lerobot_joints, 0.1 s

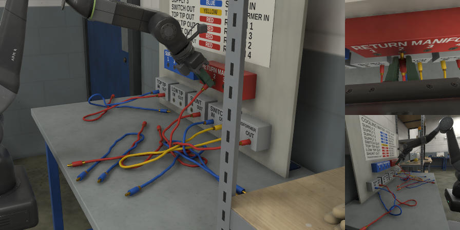R joints 7 30 75 8 35 -11, 702 -122 211, 66 0 -75, 0 -100 0, 13. Torso joints 366. Base. Camera 60 -1128 498, 44 84 -31, 89 -46 1
{"j1.pos": 6.6, "j2.pos": 29.5, "j3.pos": 74.6, "j4.pos": 8.1, "j5.pos": 34.8, "j6.pos": -11.5, "grip.pos": 12, "t1.pos": 365.5, "forward.pos": 0.0, "left.pos": 0.0, "turn_left.pos": 0.0}

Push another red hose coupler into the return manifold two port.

{"j1.pos": 6.7, "j2.pos": 28.9, "j3.pos": 75.5, "j4.pos": 8.2, "j5.pos": 34.6, "j6.pos": -11.6, "grip.pos": 0, "t1.pos": 365.6, "forward.pos": 0.0, "left.pos": 0.0, "turn_left.pos": 0.0}
